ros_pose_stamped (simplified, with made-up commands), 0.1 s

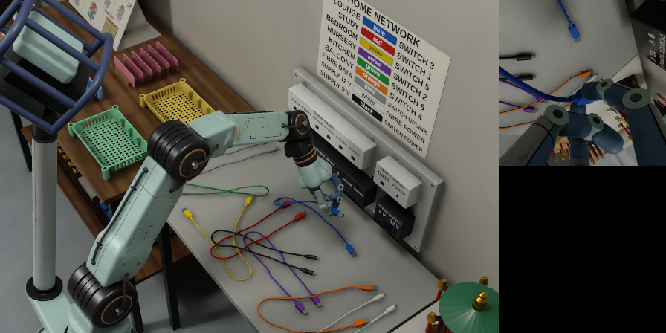R 571 -66 167, 20 -50 -84, 31 -78 54, 20, tips 0 28 102, 12 1 143, -13 1 144. Base. Camera -269 -919 1465, 40 59 -70, 83 -56 1
pose: {position: {x: 0.5706, y: -0.0663, z: 0.1670}, orientation: {x: 0.942, y: 0.182, z: 0.054, w: 0.278}}
gripper: {position: 0.0196}
thumb: {thumb_x: 0.0000, thumb_y: 0.0285, thumb_z: 0.1020}
index: {index_x: 0.0115, index_y: 0.0005, index_z: 0.1429}
middle: {middle_x: -0.0133, middle_y: 0.0014, middle_z: 0.1442}
base: {forward: 0.0000, left: 0.0000, turn_left: 0.000}

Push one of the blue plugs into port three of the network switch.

pose: {position: {x: 0.5681, y: -0.0532, z: 0.2077}, orientation: {x: 0.916, y: 0.296, z: 0.081, w: 0.258}}
gripper: {position: 0.0180}
thumb: {thumb_x: 0.0000, thumb_y: 0.0285, thumb_z: 0.1022}
index: {index_x: -0.0117, index_y: -0.0022, index_z: 0.1291}
middle: {middle_x: 0.0096, middle_y: -0.0039, middle_z: 0.1303}
base: {forward: -0.0002, left: 0.0000, turn_left: 0.000}
